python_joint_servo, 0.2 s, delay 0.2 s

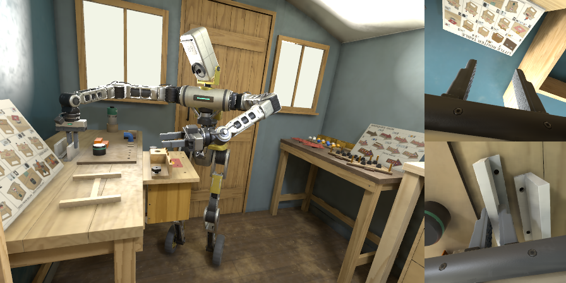R joints 90 61 -102 60 96 -80 -32, 493 -503 934, 0 0 -100, 50 -87 0, 11. L joints 96 29 -122 76 65 26 -137, 630 11 1068, 52 -85 -10, 83 53 -16, 52. Torso joints 441. Base. Camera 1258 298 1251, -95 -18 -25, -21 97 10
right.servo_j([1.572, 1.068, -1.777, 1.045, 1.672, -1.396, -0.554])
right.gripper.move(0.011)
left.servo_j([1.675, 0.504, -2.124, 1.332, 1.129, 0.450, -2.386])
left.gripper.move(0.052)
torso.move(0.441)
base.move(0.000, 0.000, 0.000)

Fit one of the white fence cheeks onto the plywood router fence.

right.servo_j([1.630, 1.095, -1.749, 1.084, 1.679, -1.456, -0.568])
right.gripper.move(0.000)
left.servo_j([1.544, 0.344, -2.139, 1.128, 0.920, 1.012, -2.255])
